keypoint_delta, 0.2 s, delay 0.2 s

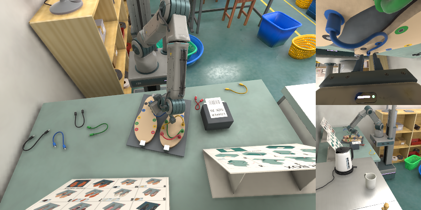R -75 660 479, -47 66 59, -78 0 -62, 26. Camera 1516, -6 82 57, 100 8 0

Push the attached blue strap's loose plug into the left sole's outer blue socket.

R491509498511499506508499511
